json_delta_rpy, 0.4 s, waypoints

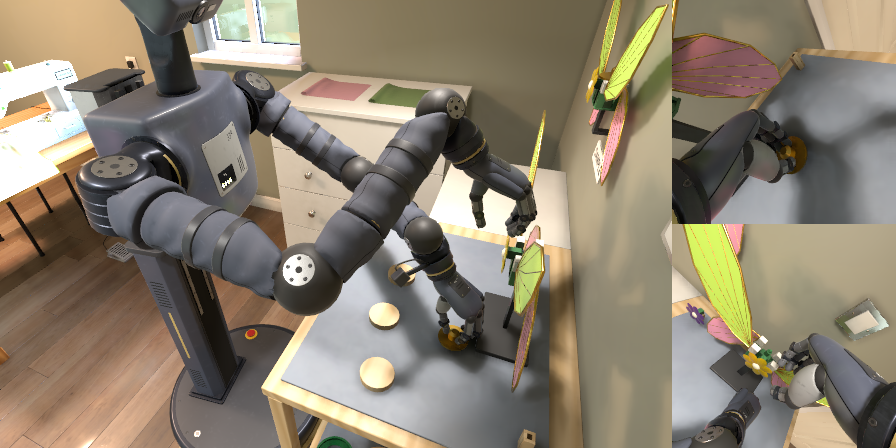R 647 -35 1094, 6 -4 -100, 100 5 6, 32, tips 15 24 125, 21 70 126, 4 71 126, -13 69 122, -27 72 110. L 615 -77 832, 1 0 -100, -88 47 0, 15, tips 15 -31 124, 21 -61 126, 4 -60 125, -13 -55 122, -28 -57 109. Base. Camera 539 -622 1500, -24 77 -60, 96 27 -4

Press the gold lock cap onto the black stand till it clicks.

{"right": {"position": {"x": -50.2, "y": -93.1, "z": -6.1}, "rotation": {"roll": 1.6, "pitch": -8.3, "yaw": 1.7}, "grip": 0.73, "thumb": {"thumb_x": 0.0, "thumb_y": -20.0, "thumb_z": -1.0}, "index": {"index_x": 0.0, "index_y": 19.0, "index_z": -1.0}, "middle": {"middle_x": 0.0, "middle_y": 19.0, "middle_z": -1.0}, "ring": {"ring_x": 0.0, "ring_y": 20.0, "ring_z": 0.0}, "little": {"little_x": 0.0, "little_y": 19.0, "little_z": -1.0}}, "left": {"position": {"x": -13.4, "y": 14.0, "z": 63.7}, "rotation": {"roll": 0.1, "pitch": 0.0, "yaw": 0.0}, "grip": 0.00, "thumb": {"thumb_x": 1.1, "thumb_y": -11.9, "thumb_z": -3.2}, "index": {"index_x": -0.6, "index_y": 7.9, "index_z": -2.3}, "middle": {"middle_x": 0.7, "middle_y": 3.9, "middle_z": -1.0}, "ring": {"ring_x": 0.0, "ring_y": 0.1, "ring_z": 0.0}, "little": {"little_x": 0.1, "little_y": 0.0, "little_z": 0.0}}}
